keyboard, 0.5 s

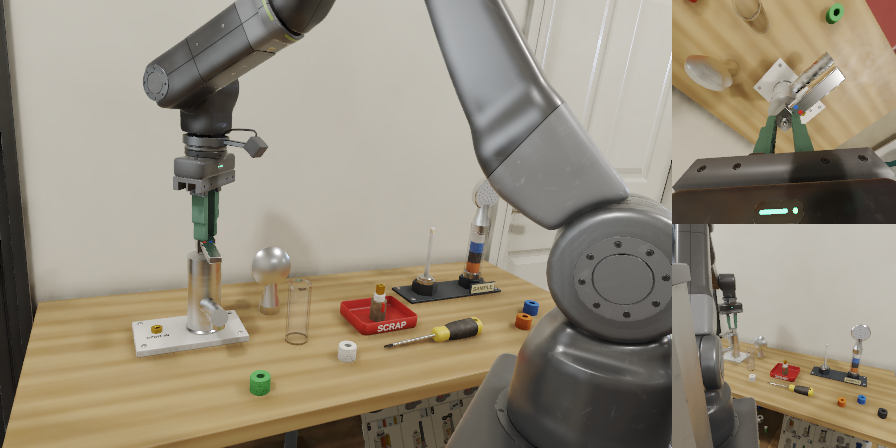R -191 232 747, 0 100 0, -25 0 -97, 20. Base. Camera 415, 2 26 96, 100 -8 0

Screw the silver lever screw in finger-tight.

> r2 q25 x2
